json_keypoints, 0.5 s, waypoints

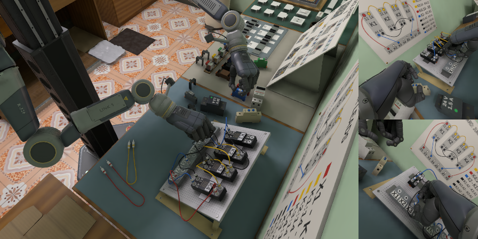R 546 43 79, 44 -1 -90, 88 24 42, 7, tips 17 31 107, 18 62 108, 6 44 72, -10 40 65, -21 39 59. L 562 237 115, 14 -37 -92, -81 49 -32, 9, tips 18 -30 107, 18 -64 108, 6 -44 74, -10 -40 66, -21 -39 60. Base. Camera 746 -315 734, -37 46 -80, 82 58 -5
{"right": {"points": [494.3, 44.3, 186.7, 534.8, 39.9, 73.1, 558.2, 46.3, 84.3], "thumb": [17.2, 31.4, 106.7], "index": [17.9, 62.1, 107.5], "middle": [6.5, 44.1, 72.4], "ring": [-9.6, 40.2, 65.1], "little": [-21.4, 38.8, 59.0]}, "left": {"points": [544.9, 281.7, 225.5, 549.7, 244.5, 110.6, 573.5, 230.3, 119.9], "thumb": [17.6, -29.7, 106.6], "index": [17.6, -64.4, 107.5], "middle": [6.1, -43.5, 74.5], "ring": [-10.1, -40.0, 66.2], "little": [-21.2, -39.3, 59.8]}, "base": [0.0, 0.0, 0.000]}

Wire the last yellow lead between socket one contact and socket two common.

{"right": {"points": [492.1, 34.5, 197.3, 531.4, 29.8, 83.0, 557.1, 36.8, 95.4], "thumb": [17.3, 29.2, 106.8], "index": [17.4, 64.5, 107.6], "middle": [6.5, 44.0, 73.8], "ring": [-9.6, 40.2, 66.0], "little": [-21.2, 38.9, 59.4]}, "left": {"points": [545.3, 281.7, 225.0, 550.1, 244.5, 110.1, 573.9, 230.3, 119.3], "thumb": [17.5, -28.9, 106.9], "index": [17.5, -64.9, 107.9], "middle": [6.3, -43.7, 74.4], "ring": [-10.2, -40.0, 66.0], "little": [-20.9, -39.3, 59.8]}, "base": [-0.1, 0.0, 0.000]}
